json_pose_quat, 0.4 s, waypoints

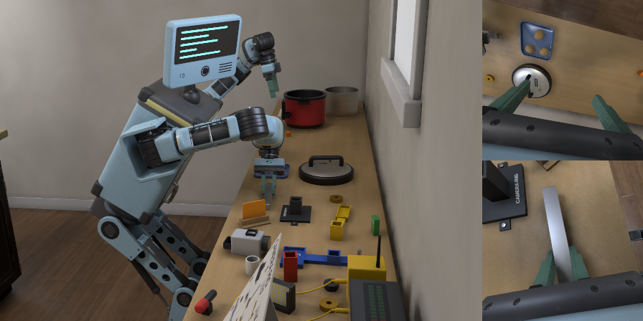R 423 -58 19, 3 -50 -86, -100 -6 0, 25. L 403 318 309, 21 -1 -98, -1 100 -1, 110. Base. Camera 669 -1886 792, -17 93 -33, 98 17 -3
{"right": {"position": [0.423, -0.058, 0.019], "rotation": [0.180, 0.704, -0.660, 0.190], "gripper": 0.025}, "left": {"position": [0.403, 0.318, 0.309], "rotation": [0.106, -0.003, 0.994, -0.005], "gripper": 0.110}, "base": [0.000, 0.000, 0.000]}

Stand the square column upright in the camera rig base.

{"right": {"position": [0.422, -0.058, 0.032], "rotation": [0.178, 0.704, -0.661, 0.189], "gripper": 0.014}}
